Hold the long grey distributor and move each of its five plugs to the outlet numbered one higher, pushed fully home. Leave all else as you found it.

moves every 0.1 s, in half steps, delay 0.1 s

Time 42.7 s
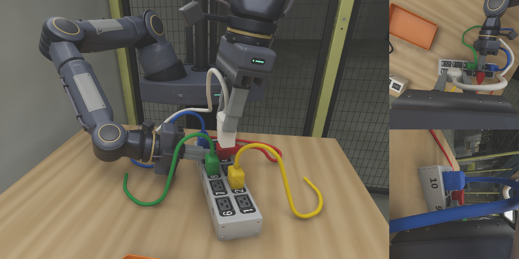C528 R510584373595526514526403504000e417524417 L512550340480598498485499599033e539482419

L499592477
L501588491
L501572497
L502552499498498501500
L503530501
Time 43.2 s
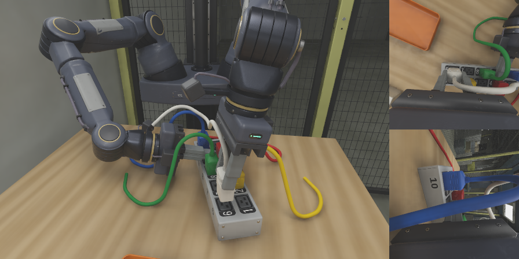C528 R510584373595526514526403504000e417524417 L511571335480598498485499599033e538498412

L501512502
hold
L500500500
hold
hold
L500502500
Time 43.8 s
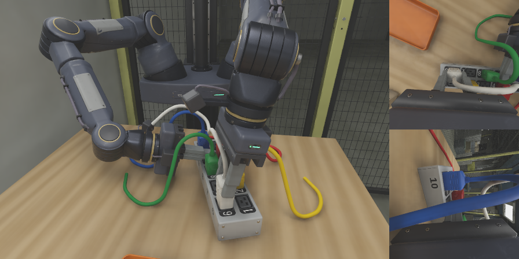C528 R510584373595526514526403504000e417524417 L511575335479598497485500599033e538499411

L500504500498502501500
L501506502
L503508501
L500510500
L500510500
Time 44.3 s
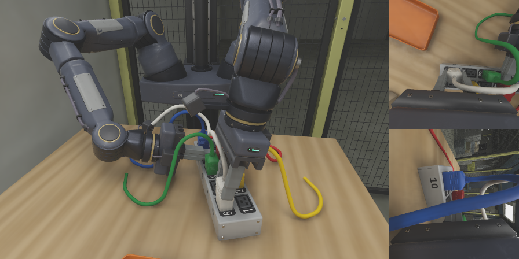C528 R510584373595526514526404504000e417524417 L511577335479598497486500599033e538499411

L502506499
hold
hold
L502516499
R499534503 L500528500
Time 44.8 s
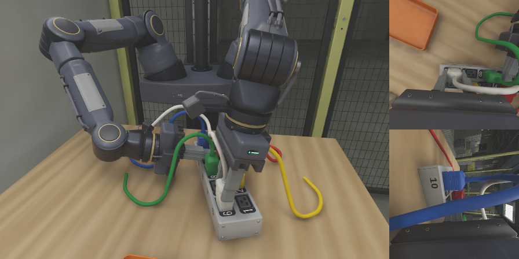C528 R510584373595526514526404504000e417524417 L511578335479598497486500599033e538500411

R499532503 L502538499
L502540499
L502542499
L502542499
hold
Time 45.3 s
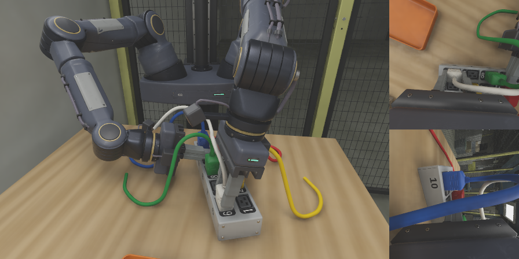C528 R510584373595527514527404504000e417524417 L511581335479598497486500599033e538502410

L502532499
L502516499
L502500499
L500496500
hold
